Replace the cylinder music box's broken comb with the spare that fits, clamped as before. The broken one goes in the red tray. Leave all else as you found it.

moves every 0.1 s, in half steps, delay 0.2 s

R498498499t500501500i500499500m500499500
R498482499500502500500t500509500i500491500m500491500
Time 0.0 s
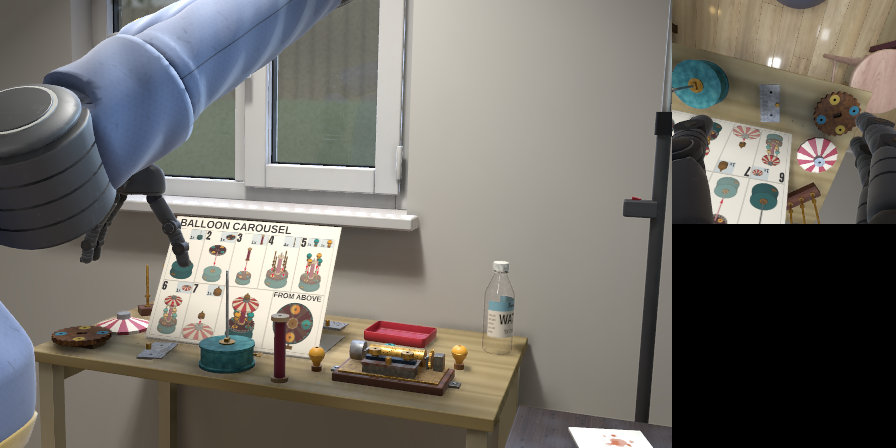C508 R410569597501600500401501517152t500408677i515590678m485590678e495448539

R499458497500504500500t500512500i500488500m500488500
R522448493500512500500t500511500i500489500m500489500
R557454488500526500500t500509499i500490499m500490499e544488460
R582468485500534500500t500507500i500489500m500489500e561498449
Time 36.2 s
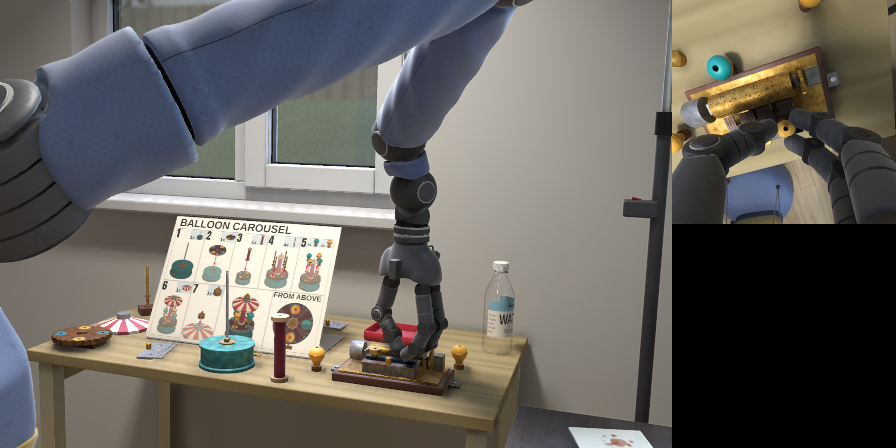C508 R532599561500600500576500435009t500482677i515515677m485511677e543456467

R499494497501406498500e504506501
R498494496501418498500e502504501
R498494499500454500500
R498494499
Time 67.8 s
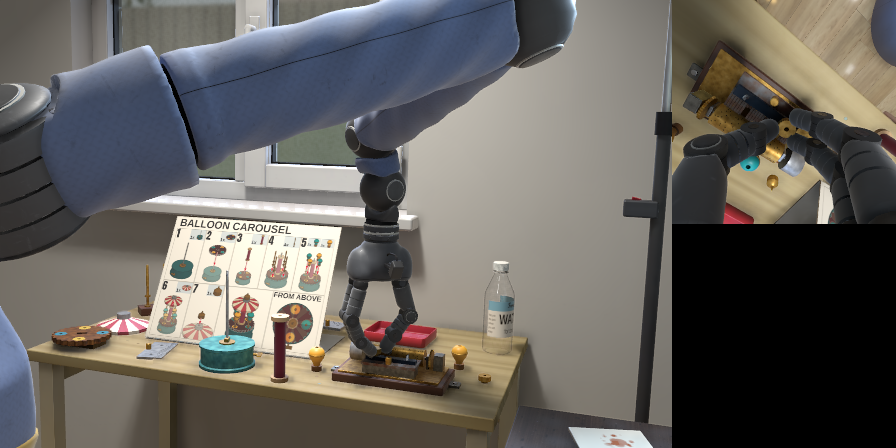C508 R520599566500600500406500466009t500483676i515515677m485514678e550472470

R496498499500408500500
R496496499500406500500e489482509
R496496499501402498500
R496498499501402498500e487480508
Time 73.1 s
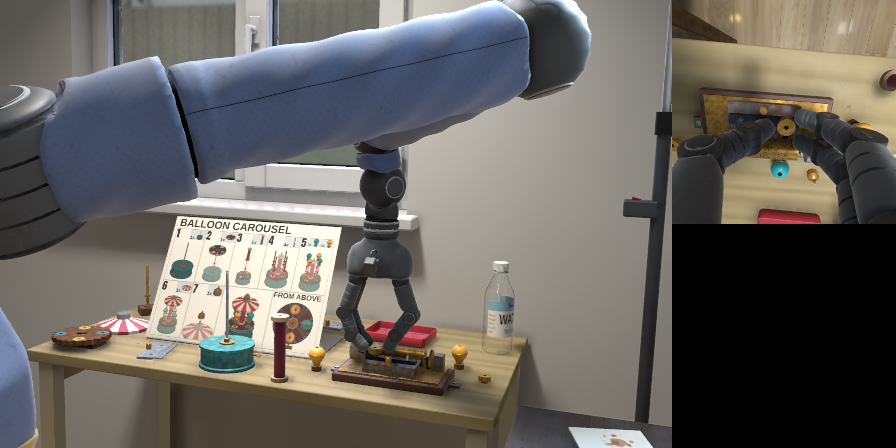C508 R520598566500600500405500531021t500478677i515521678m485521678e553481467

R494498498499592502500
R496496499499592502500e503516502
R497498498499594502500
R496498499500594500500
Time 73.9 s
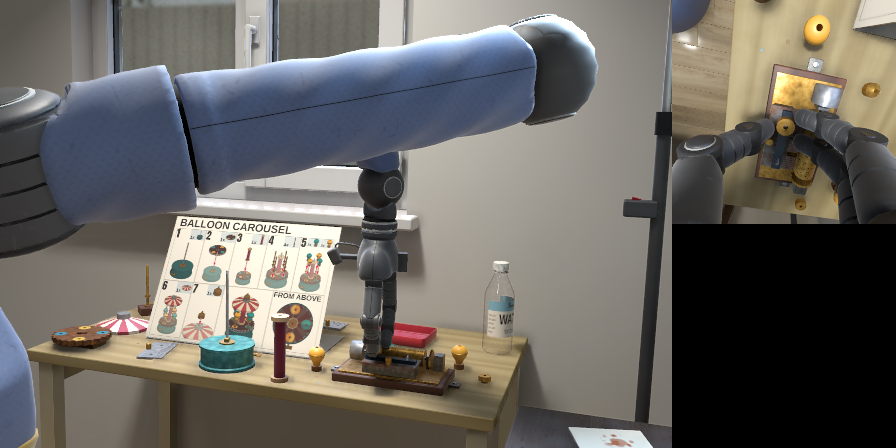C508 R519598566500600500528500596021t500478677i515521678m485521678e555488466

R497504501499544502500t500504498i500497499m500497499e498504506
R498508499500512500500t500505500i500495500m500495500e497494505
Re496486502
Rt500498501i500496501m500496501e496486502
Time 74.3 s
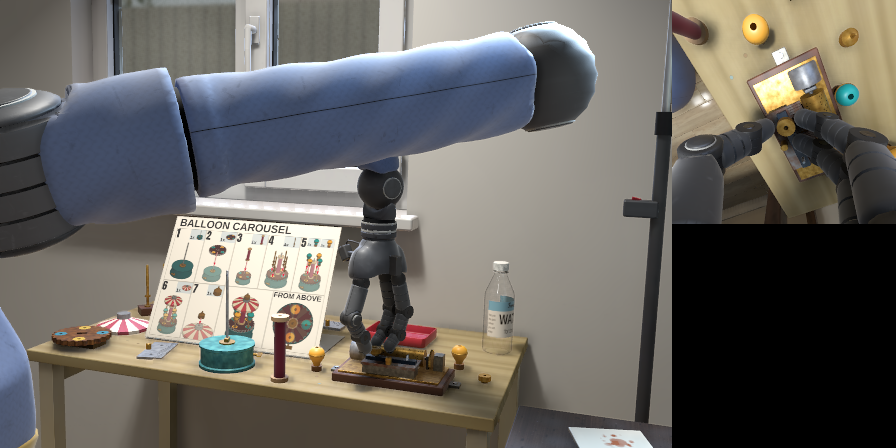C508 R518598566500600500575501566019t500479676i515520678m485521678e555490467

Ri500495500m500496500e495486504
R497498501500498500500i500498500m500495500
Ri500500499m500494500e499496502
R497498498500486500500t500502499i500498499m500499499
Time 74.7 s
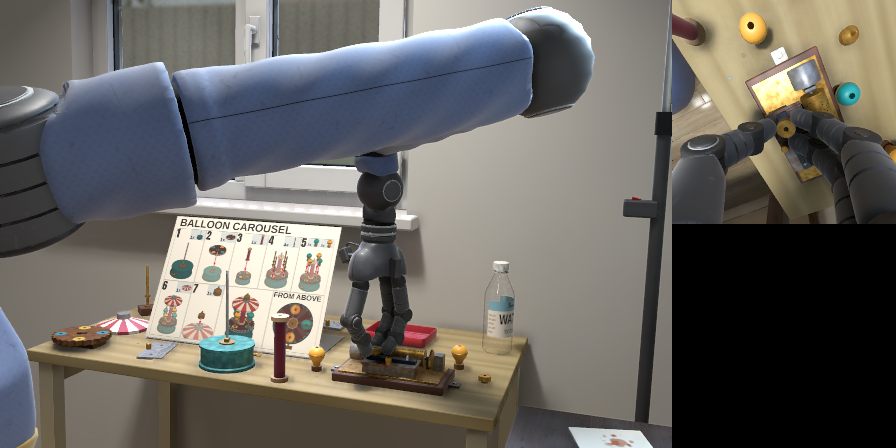C508 R519599566500600500575500566014t500480677i515516678m485516678e554486467

R498496496501450498500t500505498i500495498m500497498e498492499
R499498497501420498500t500508497i500493498m500495497
R498496499500408500500t500508497i500492497e496488502
R498496499500406500500m500495498
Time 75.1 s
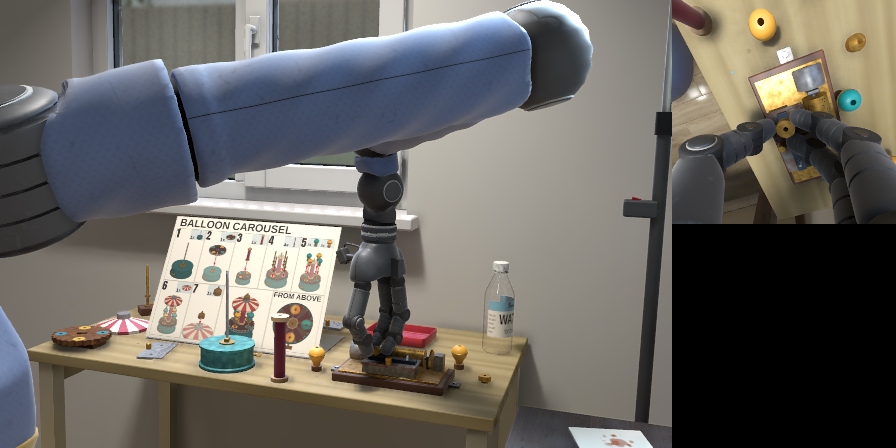C508 R519599566500600500562500578012t500480676i515516678m485513678e554484467

R498496499501406498500i500492497e496484499
R499496497501406498500i500493498
R500494500501406498500
R500496500500406500500t500506498e494486506
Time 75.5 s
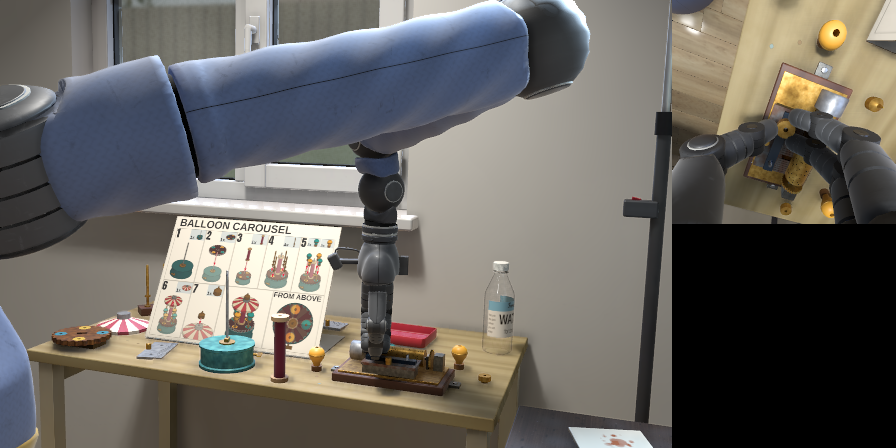C508 R519599566500600500496500600009t500482675i515514678m485513677e553480467

R500496500500408500500
R500496500501412498500e498498503
R500496500501412498500
R500496500501410498500
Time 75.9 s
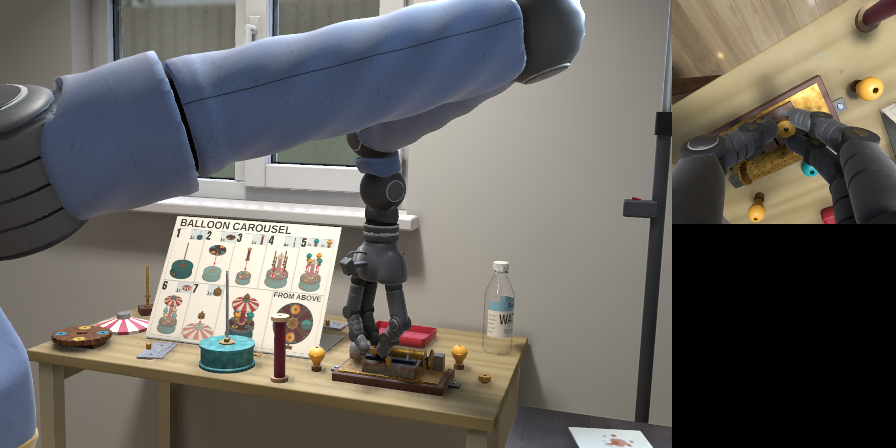C508 R519599566499600500431500572009t500482675i515515678m485513677e552477468

R499496502501408498500
R499496502501406498500e491482510
R499496502501406498500
R497496501501406498500
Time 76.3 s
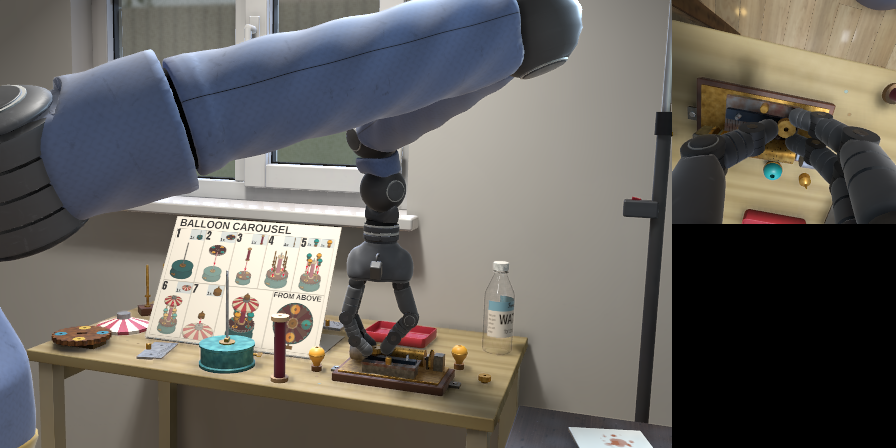C508 R520599566499600500401499511009t500482675i515515678m485513677e551475468

R497496501501408498500i500491497e489482509
R497496501501406498500
R497496501501406498500
R497498501501406498500e486478510
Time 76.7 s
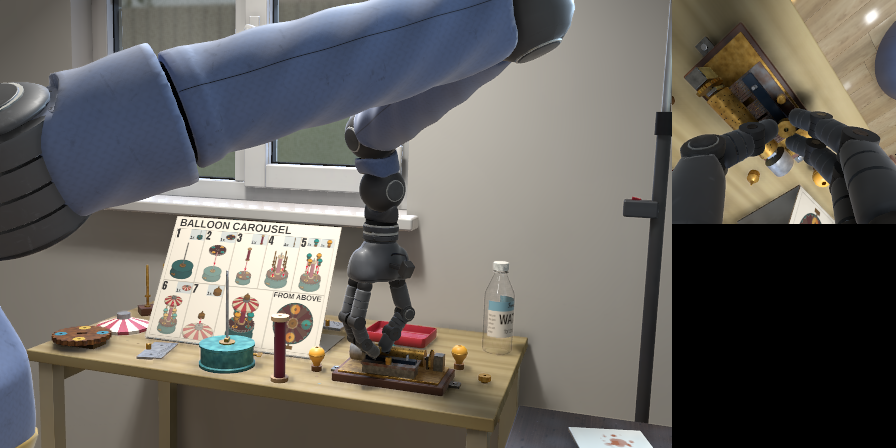C508 R519599567500600500418500443009t500482675i515514678m485513677e549470470

R497496501501404498500
R497496501501402498500
R497496501501402498500e487480508
R497496501501402498500
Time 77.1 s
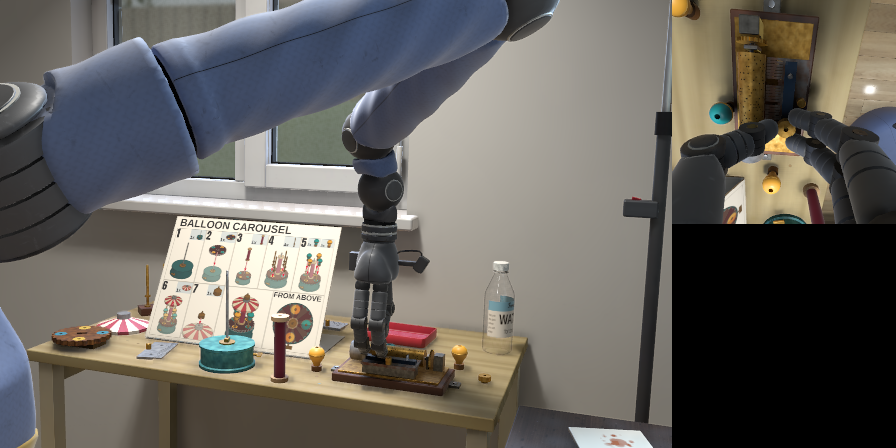C508 R519599567500600500477500403009t500482675i515514678m485513677e546464472

R496496499500400500500
R496496499500402500500e484476509
R497496498501402498500
R497496498501400498500
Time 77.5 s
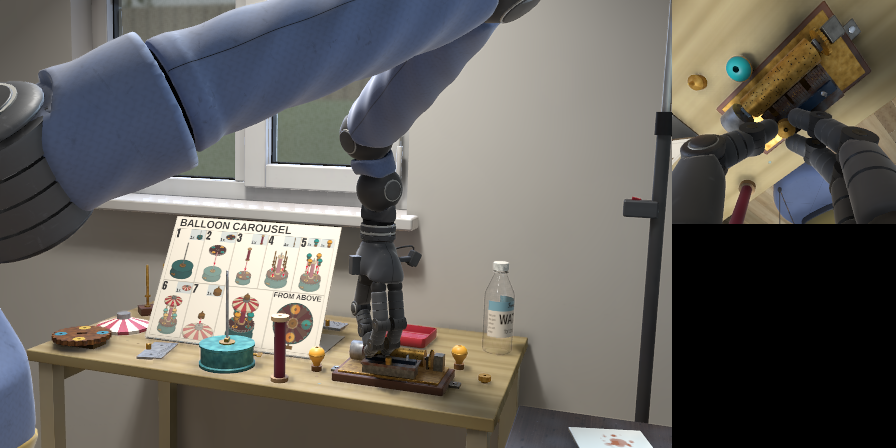C508 R519599567500600500542500409009t500482675i515514678m485513677e543459473

R497498498500400500500e483476510
R497498498500402500500
R497496498501404498500
R497496498503406499500e497498501
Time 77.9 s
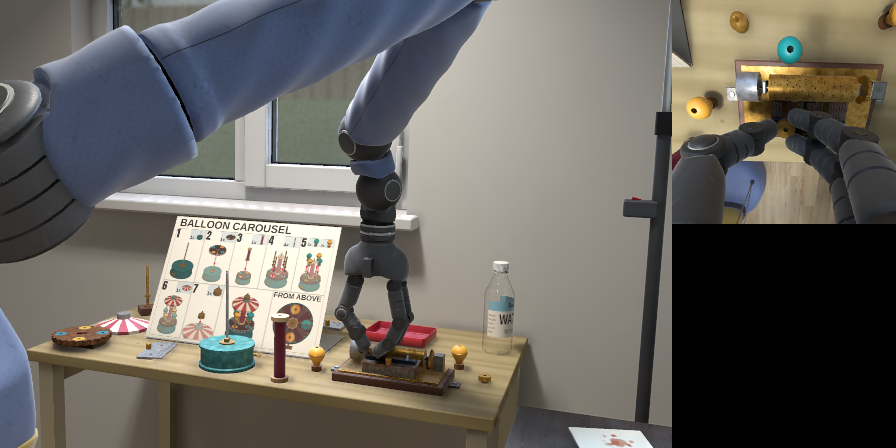C508 R518599566500600500596500472009t500482676i515514678m485513677e538453475

R498498496500432500500
R498498499500470500500
R496496499500494500500
hold
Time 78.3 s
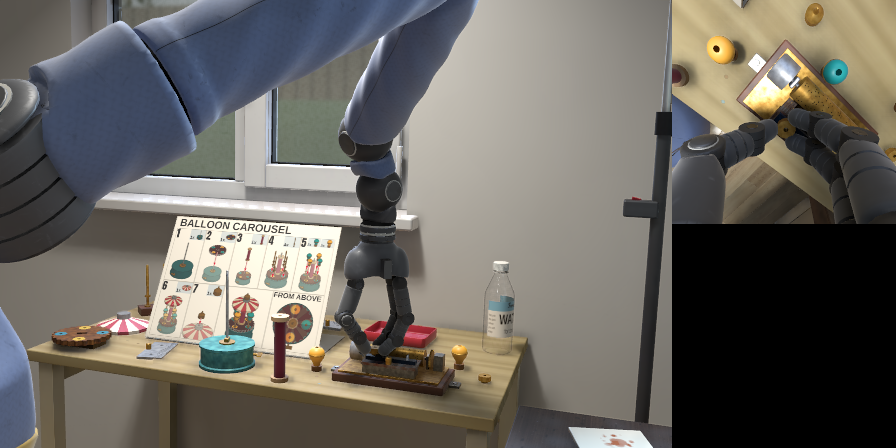C508 R519599566500600500593500537009t500482676i515514678m485513677e536450476

hold
R498496499t500503499i500496498m500498499e511516498
Rt500499500i500501500m500501500e516524494
R498494499500502500500t500498500i500502500m500502500e516524494
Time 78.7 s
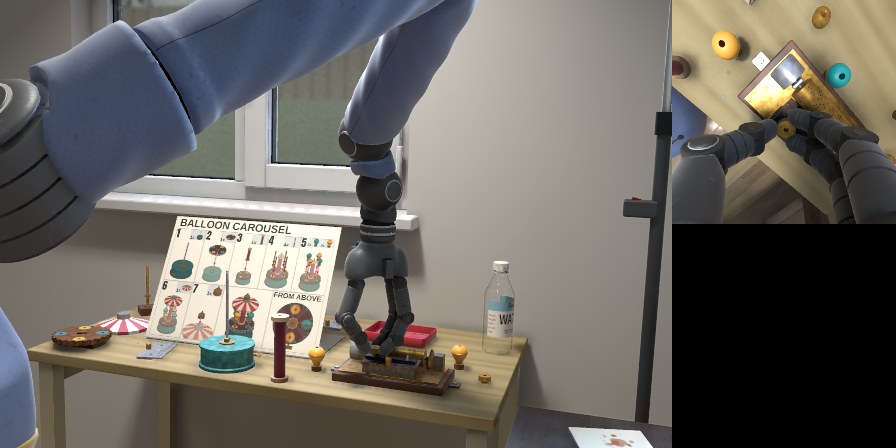C508 R519599566500600500592500540009t500482676i515514678m485513677e536449476

R498488499t500497500i500503500m500503500e514520493
R497486501500528500500t500497500i500503500m500503500e524534490
R497492501500566500500t500498500
R499498502499588502500t500501500i500504500m500504500
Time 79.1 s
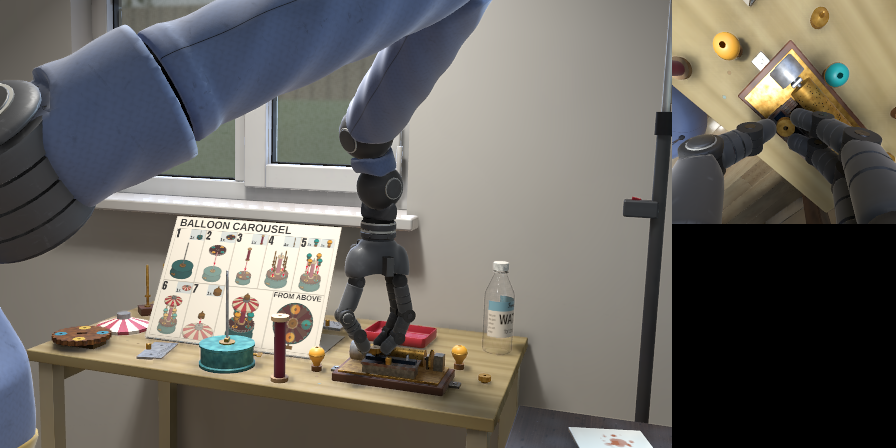C508 R519598566500600500592500539013t500480676i515516678m485515678e539453474

R498498503499594502500t500500501m500504500
R497498501498594499500
R499496502500594500500m500503501e512526501
R499496502500594500500t500499500
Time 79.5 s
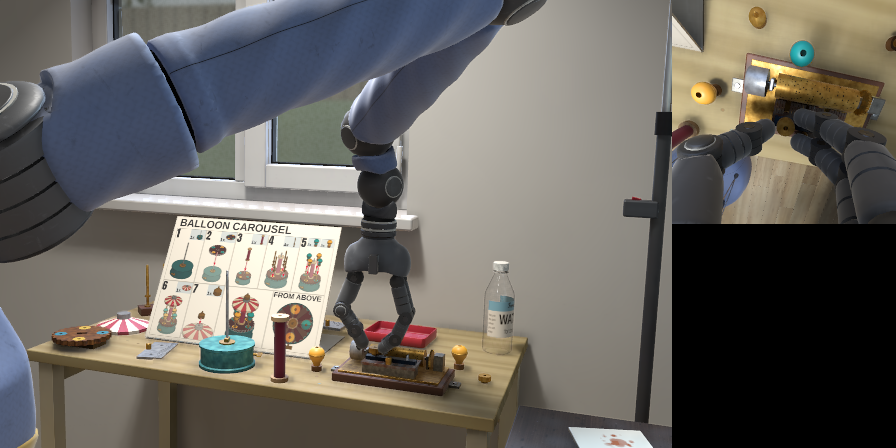C508 R519598566500600500596500471019t500479676i515520678m485519677e544461471

R500498500500594500500
R500498500500594500500e511526498
R500498500499594502500
R499496502500594500500
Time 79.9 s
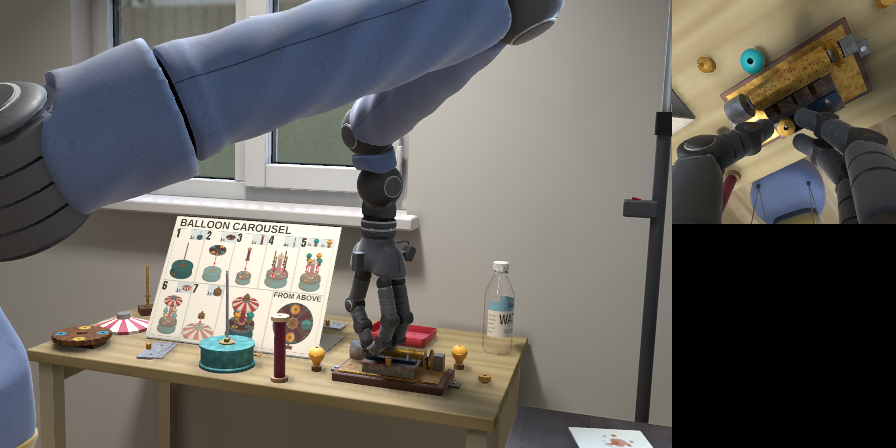C508 R519597567500600500552500415021t500477677i515521678m485521678e547466471

R500496500500594500500e509524501
R498498499500594500500
R499498497499594502500e508522498
R499498497499592502500
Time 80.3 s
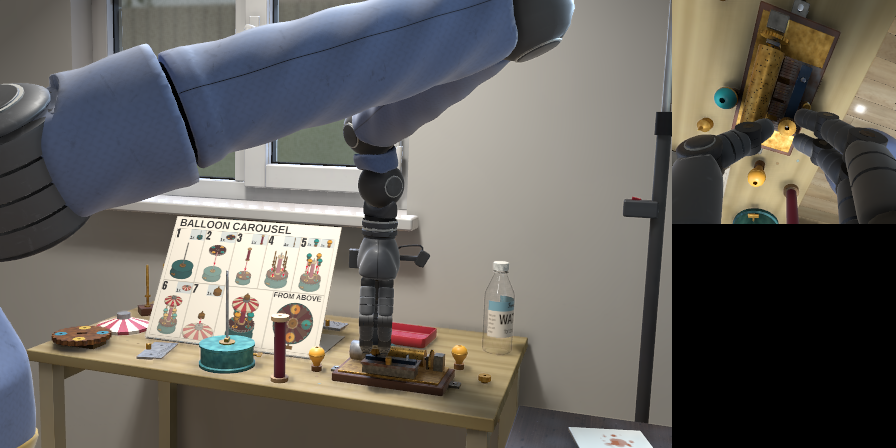C508 R519597567500600500492500400021t500477677i515521678m485521678e549471470

R499496497500592500500
R499496497500594500500e508522498
R499496497499596502500
R498498499499594502500
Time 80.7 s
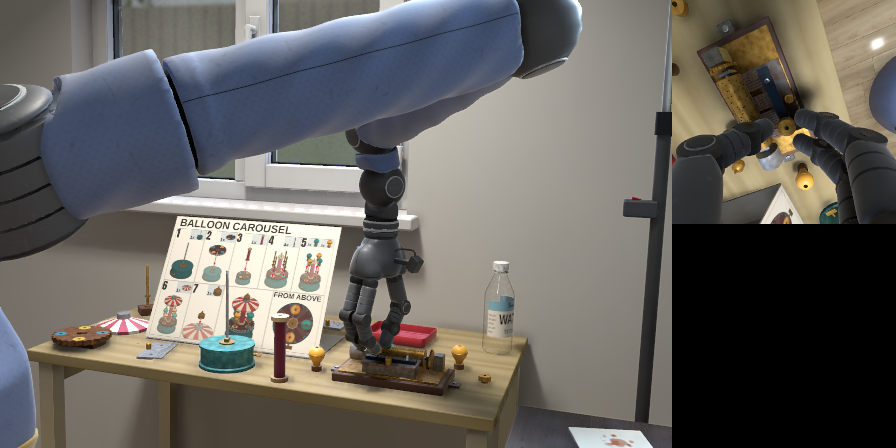C508 R520597567500600500422500437021t500477677i515521678m485521678e551475468

R499500497498594499500e506520499
R498496496498594499500
R497496498500592500500
R497496498500594500500e508520496
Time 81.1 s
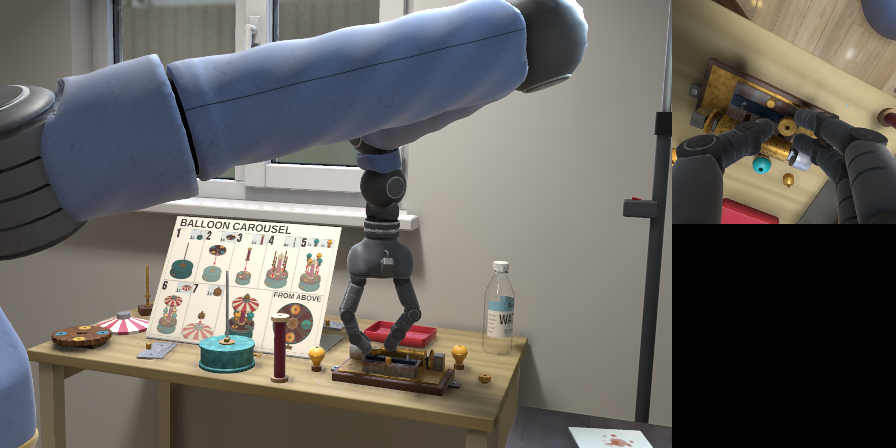C508 R520598566500600500400500505021t500477677i515521678m485521678e552479468

R498498496499594502500
R497496498499594502500e507518497
R497498498500594500500
R496496499500594500500e504518501
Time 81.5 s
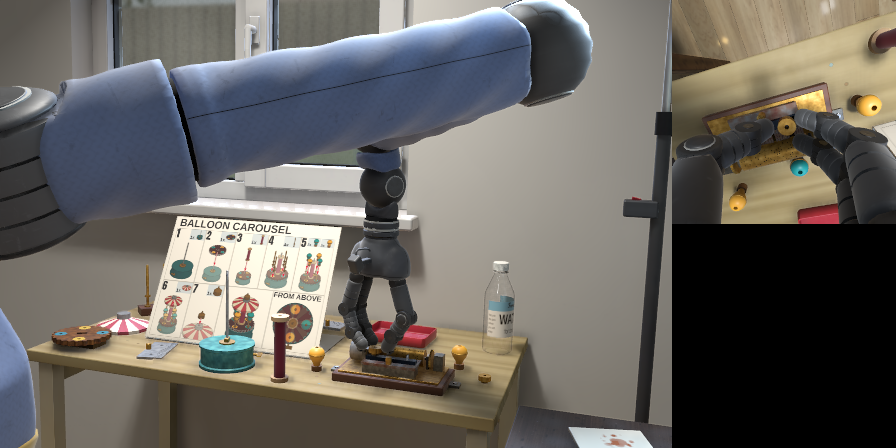C508 R520598566500600500428500569021t500477677i515521678m485521678e554483467

R494498498499592502500
R494496498500594500500e504514498
R496498499500596500500
R497496501500594500500
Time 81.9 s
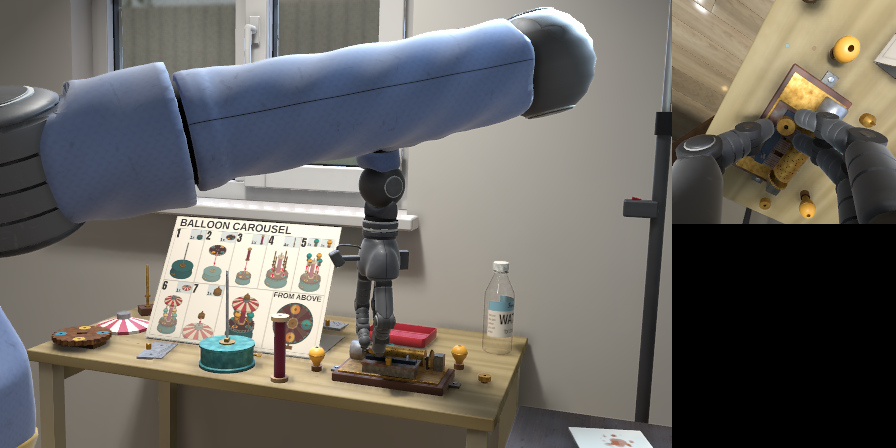C508 R519598566500600500492500600021t500477677i515521678m485521678e555487467

R497498501500594500500e503518502
R496498499499592502500t500501500i500499500m500499500
R496500499500564500500t500503499i500497499m500497499e501506503
R498508499500524500500t500501500i500498500m500499500e498496503
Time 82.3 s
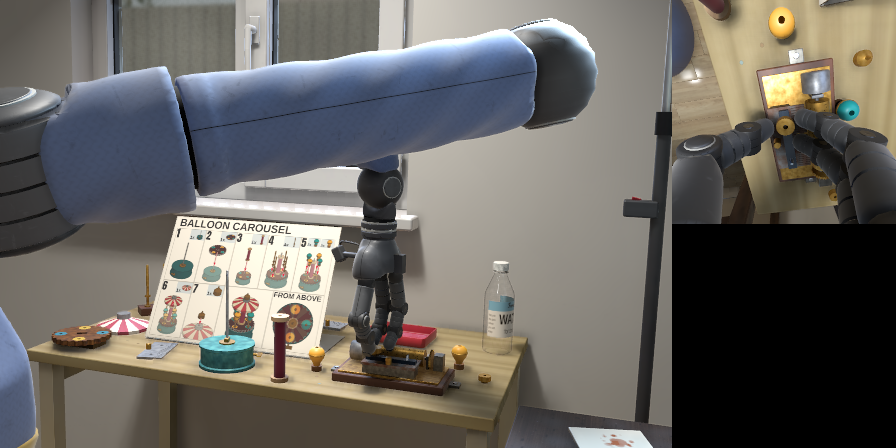C508 R519598566500600500561500580021t500477677i515521678m485521678e556490467

R497506501t500505500i500495500m500495500e496488502
Ri500495500e496486502
Rt500504500i500495500m500495500e496486502
R498496499500498500500t500499500i500495500m500495500e496486502
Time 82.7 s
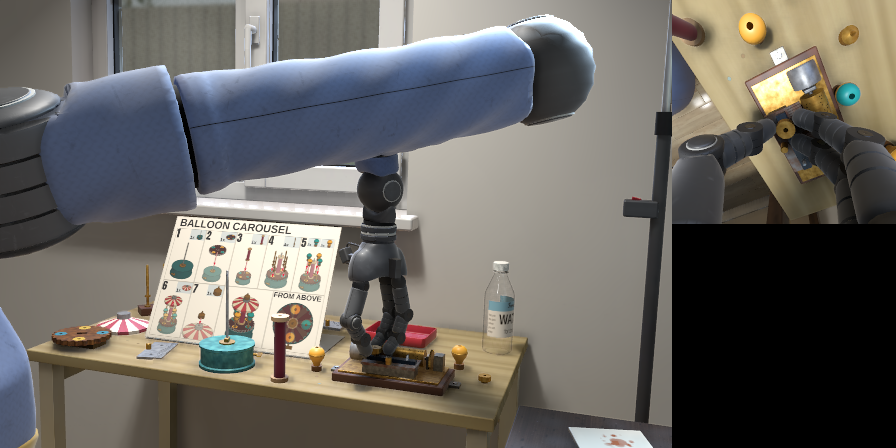C508 R519599566500600500575500566015t500480677i515518678m485518678e555488467

Ri500499500m500495500e497490501
R498498499500496500500m500498500
R497498498501470498500t500506499i500497499m500499499
R497496498501432498500t500509497i500494498m500497498e498492499
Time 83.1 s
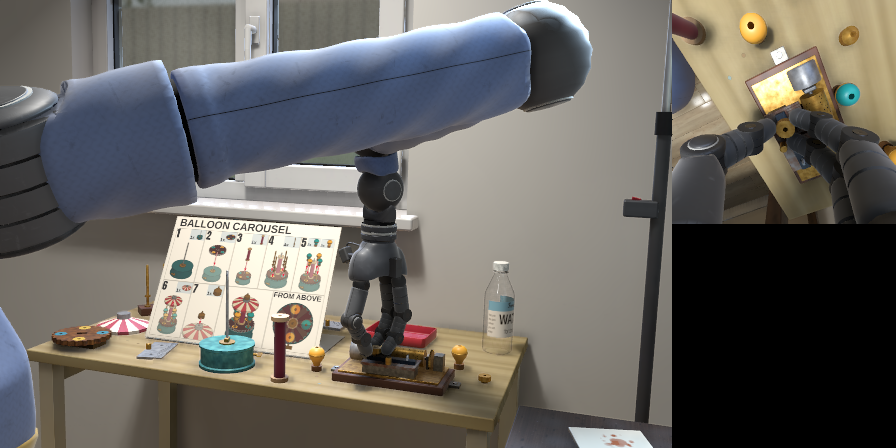C508 R519599566500600500574500567013t500479677i515515679m485514679e554485467

R498496499500412500500t500510497i500492497m500495497
R501496498500406500500i500491496m500493497e497488501
R501496498501406498500t500508497
R500496500501406498500i500492497m500494498e496488502
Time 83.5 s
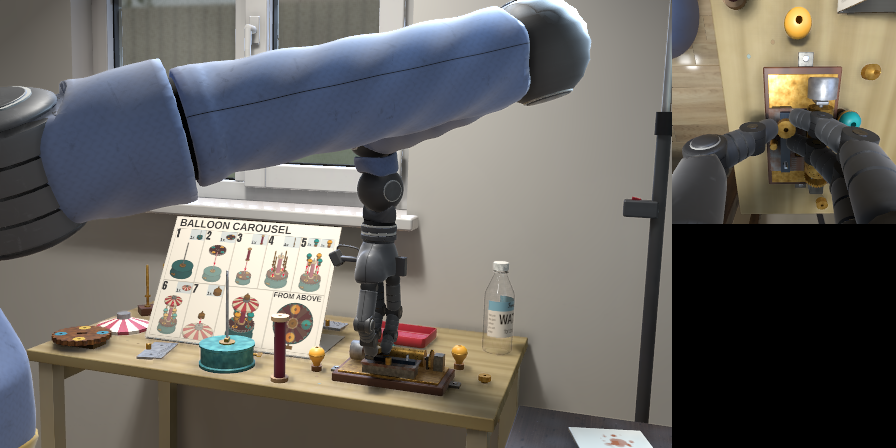C508 R519599566500600500540500592010t500482677i515515679m485514678e554483467

R500496500500406500500m500495498e494482501
R500496500500406500500
R500496500501408498500
R500496500501410498500
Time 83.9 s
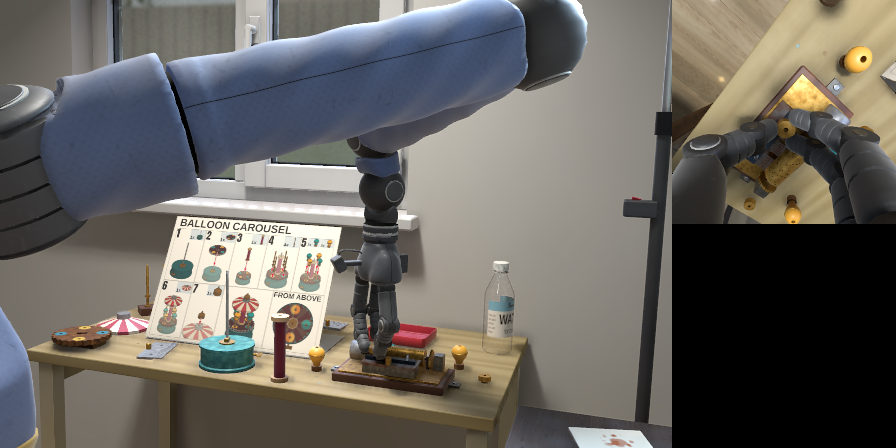C508 R519599566499600500460500592009t500482677i515514678m485513677e552479468

R500496500501412498500
R500496500501412498500
R499496502501410498500
R499496502501408498500e492484509
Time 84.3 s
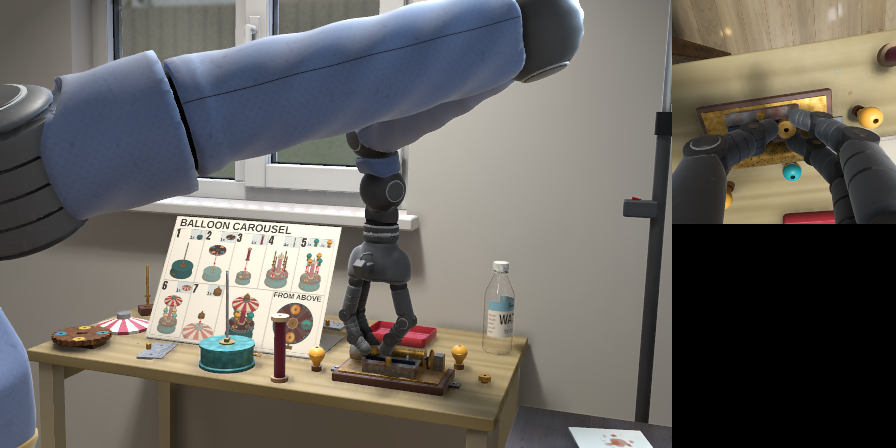C508 R520599566500600500415500552009t500482676i515515678m485513677e552476468

R499496502501406498500
R499496502501406498500
R497496501500406500500e489482509
R497496501500408500500
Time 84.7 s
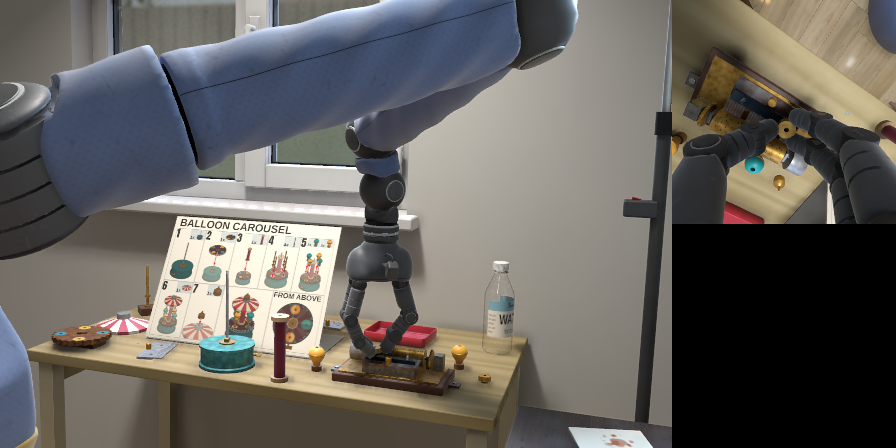C508 R520599566500600500403500475009t500483676i515515678m485513677e550473469

R497496501501408498500
R497496501501406498500e489482509
R497496501501404498500
R497496501501402498500e486476510
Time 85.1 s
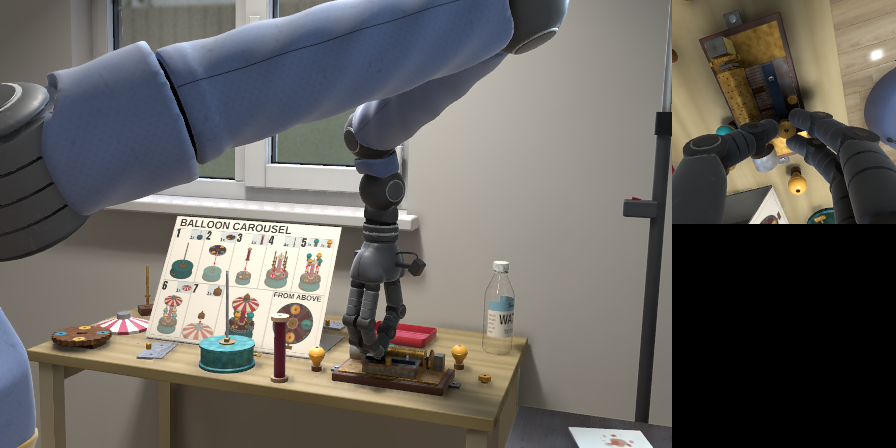C508 R519599567500600500443499418009t500483676i515515678m485513677e548469471

R497496501501402498500
R497496498501402498500
R497496498501402498500e486478507
R498496499501402498500
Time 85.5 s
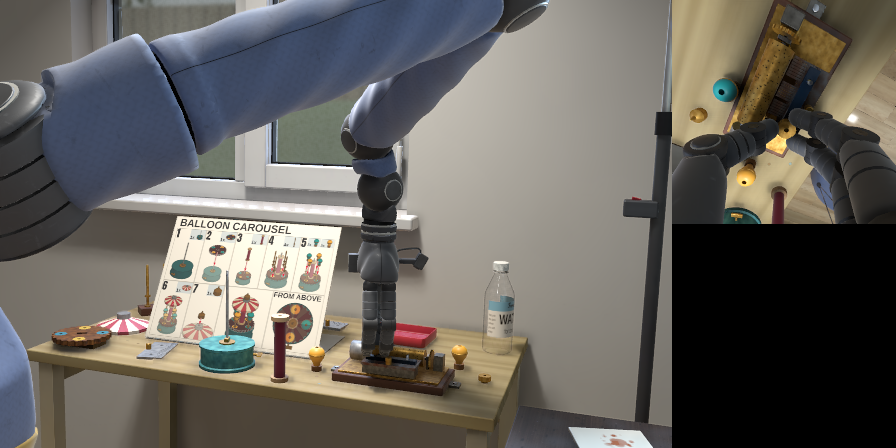C508 R519599567500600500515500401009t500483676i515514678m485513677e544463473

R498496499500402500500e484476509
R497498498500402500500
R497496498501400498500
R498496499503402499500e483476508
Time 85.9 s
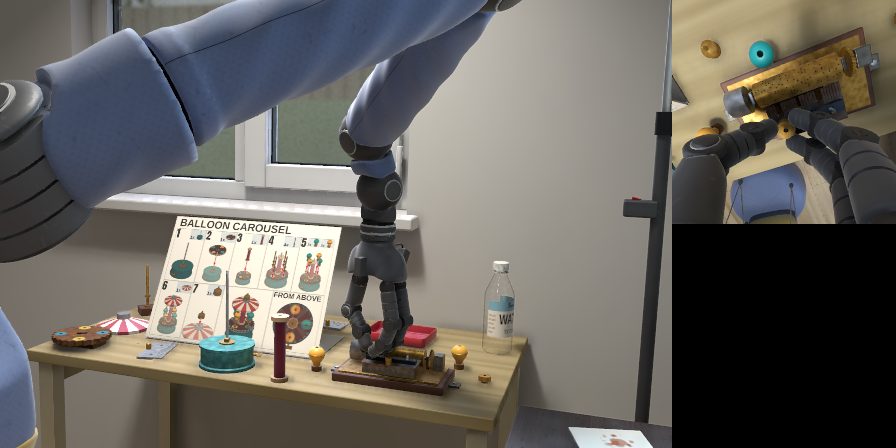C508 R519599566500600500579500438009t500482676i515514678m485513677e541457474

R499496497500404500500
R499494497500404500500e489488505
R499494497500414500500e501502498
R498494499501450498500
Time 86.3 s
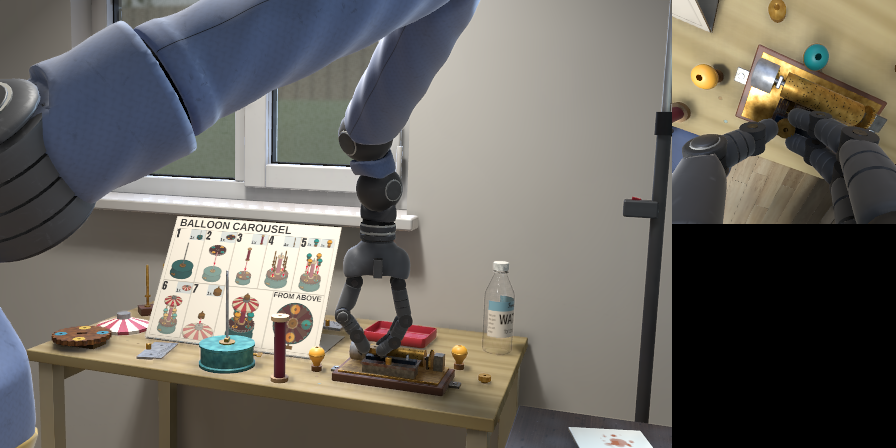C508 R519599566500600500600500509009t500482677i515514678m485513677e537450476

R498494499501484498500
R498494499500498500500
Rm500497500
Rt500506497i500495498m500498499
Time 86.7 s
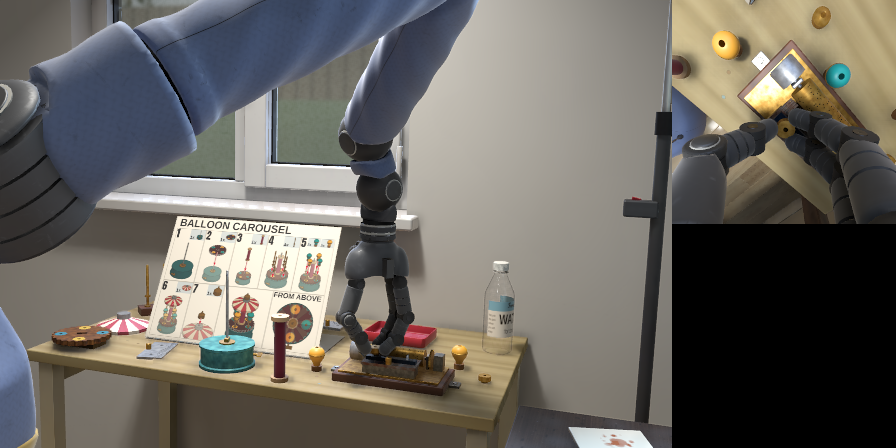C508 R519599566500600500592500540009t500482677i515514678m485513677e536450475

Rt500502500i500499500m500499500e508512498
R497494501t500499500i500501500m500501499e515522496
R497490501500502500500t500498500i500502500m500502500e516522494
R497486501500512500500t500497500i500503500m500504500e521528490
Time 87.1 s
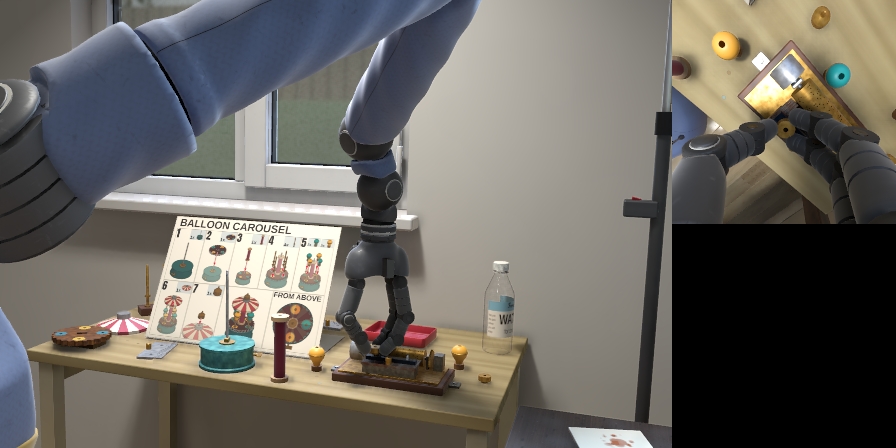C508 R519599566500600500592500539010t500481677i515515678m485513678e537451475

R497488501500546500500t500496500i500504500m500504500e527540489
R497496501500580500500t500497500i500504500m500504500e523540494
R497500501500592500500t500499500i500504500m500504500
R497498501500594500500
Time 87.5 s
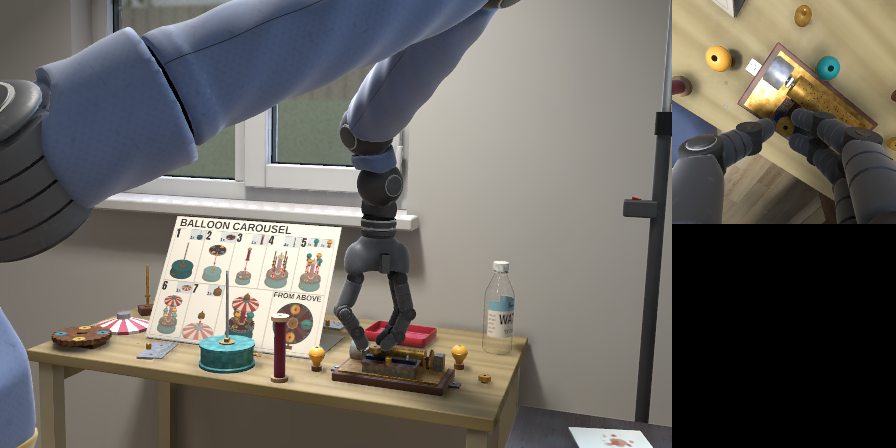C508 R519597566500600500599500515018t500477677i515518678m485517678e541456472

R497498501499594502500e512528501
R499496502499592502500
R499496502500592500500
R500498500500594500500e512526501
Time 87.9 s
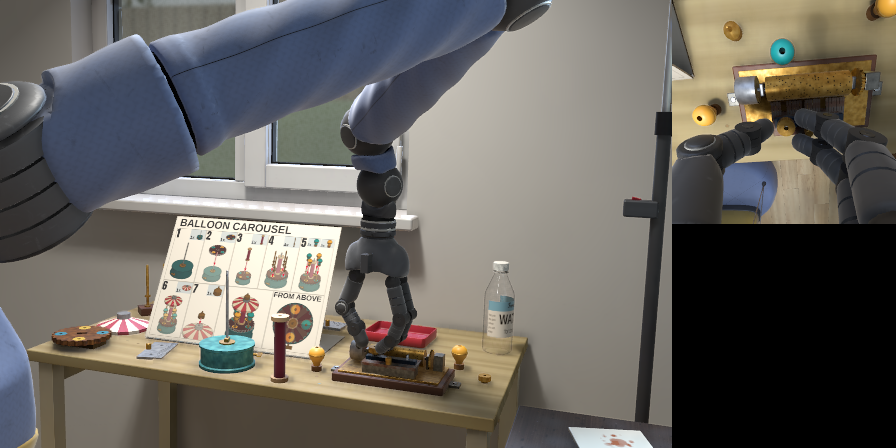C508 R518597567500600500584500446021t500477677i515521679m485520678e545462471

R500498500500594500500
R500496500499594502500
R500496500499594502500e510526499
R500498500498594499500
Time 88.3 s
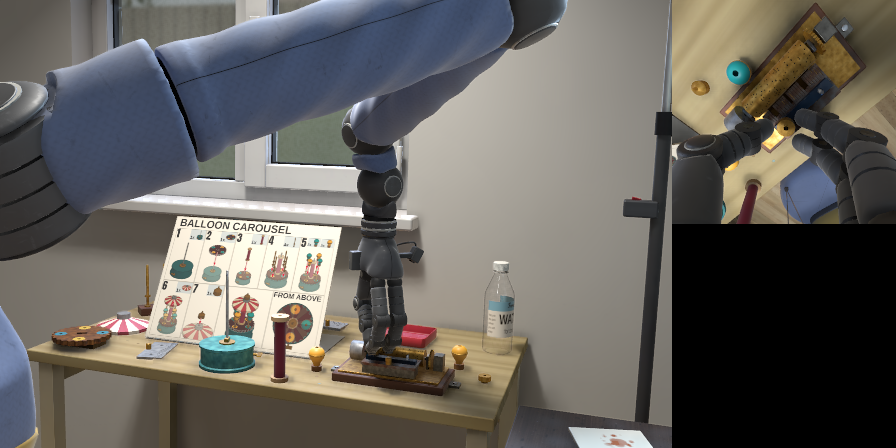C508 R519597567500600500528500404021t500477677i515521679m485520678e547467470

R498498499500592500500
R499498497500594500500e509524497
R499496497499594502500
R498496499499592502500
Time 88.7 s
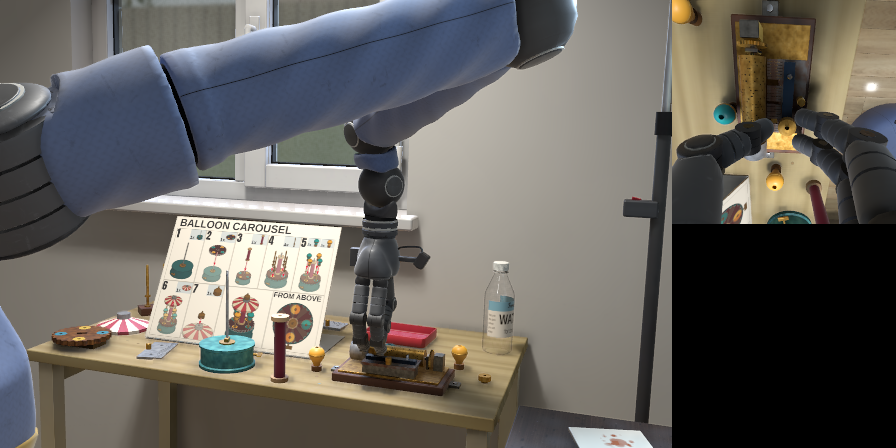C508 R519597567500600500457500410021t500477677i515521679m485520678e550473469

R499498497500592500500e507520497
R499498497500594500500
R498496496500594500500
R498496496499594502500e506522502
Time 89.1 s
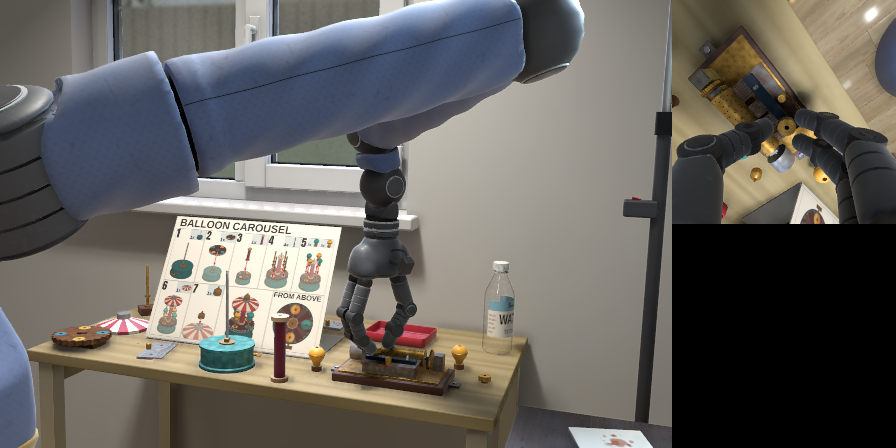C508 R520597567500600500408500460021t500477677i515521679m485520678e552477468

R498498496499594502500
R497498498499594502500e506518499
R497498498499592502500
R497494498500594500500
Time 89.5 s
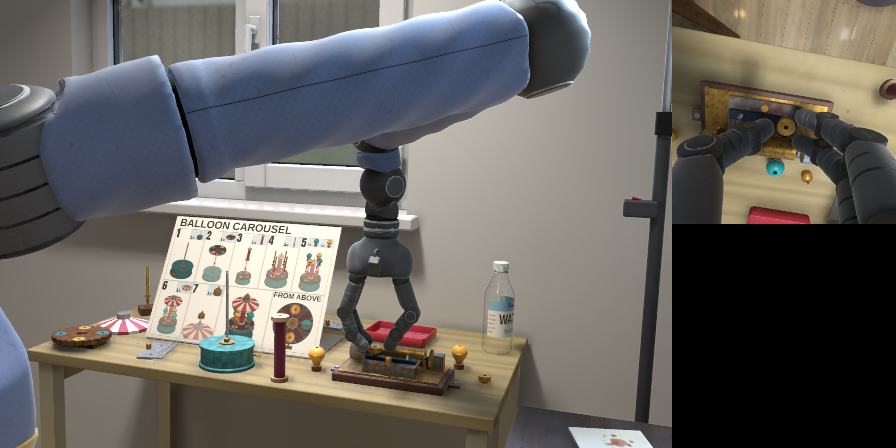C508 R520598566500600500405500532021t500477677i515521679m485520678e553481467

R498496496498594499500e504518501
R496498499500594500500
R496498499500594500500e503518502
R497498498499594502500
